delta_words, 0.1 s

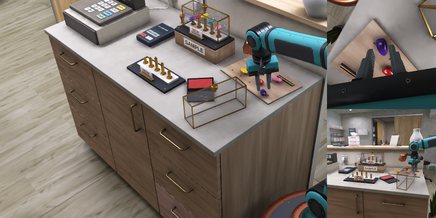R 280 1060 1393, 8 100 0, -100 8 -4, 28. Base. Camera 1971, -6 63 77, 99 10 0

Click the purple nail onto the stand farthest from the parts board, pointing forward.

R down 9 B500500500
